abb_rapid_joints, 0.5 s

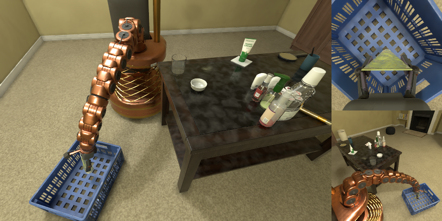R joints 11 35 9 5 -13 13 47, 692 -372 168, 15 -33 -93, -91 -41 0, 69. Torso joints 204. Camera 1175 -46 1034, -67 18 -72, 22 97 4
MoveAbsJ [11.1,35.3,8.9,4.9,-12.6,13.1,47.0], vmax, fine, tool0;
g_MoveTo 69.3;
Set_torso [203.7];

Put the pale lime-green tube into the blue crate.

MoveAbsJ [10.8,35.0,9.2,5.2,-12.8,13.0,47.0], vmax, fine, tool0;
g_MoveTo 60.1;
Set_torso [148.9];
